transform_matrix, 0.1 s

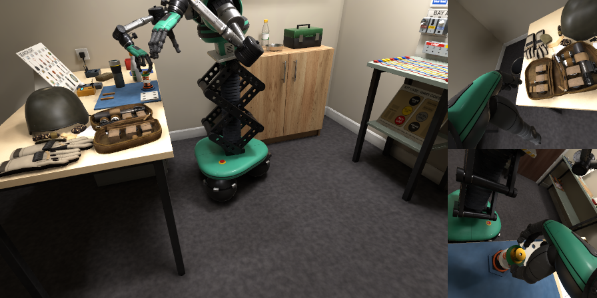R 458 -11 871, 0 2 -100, -82 57 1, 43, tips 15 18 124, 24 75 125, 6 76 125, -10 41 66, -21 39 59. L 346 478 1032, 0 1 -100, -85 -53 -1, 96, tips 15 12 123, 21 -106 124, 4 -106 125, -12 -107 122, -28 -104 102. Base. Camera 388 1541 1207, -19 -84 -51, -97 25 -5
right matrix: -0.572 -0.820 -0.003 0.458 -0.820 0.572 0.021 -0.011 -0.016 0.014 -1.000 0.871; gripper: 0.043; thumb: 0.015 0.018 0.124; index: 0.024 0.075 0.125; middle: 0.006 0.076 0.125; ring: -0.010 0.041 0.066; little: -0.021 0.039 0.059
left matrix: 0.529 -0.849 0.002 0.346 -0.848 -0.529 0.011 0.478 -0.008 -0.008 -1.000 1.032; gripper: 0.096; thumb: 0.015 0.012 0.123; index: 0.021 -0.106 0.124; middle: 0.004 -0.106 0.125; ring: -0.012 -0.107 0.122; little: -0.028 -0.104 0.102
base: 0.000 0.000 0.000

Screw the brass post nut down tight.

right matrix: -0.099 -0.995 0.004 0.460 -0.995 0.099 0.005 -0.010 -0.005 -0.003 -1.000 0.869; gripper: 0.034; thumb: 0.015 0.023 0.124; index: 0.024 0.071 0.125; middle: 0.006 0.072 0.125; ring: -0.010 0.041 0.065
left matrix: 0.529 -0.849 0.002 0.346 -0.849 -0.529 0.010 0.478 -0.007 -0.007 -1.000 1.032
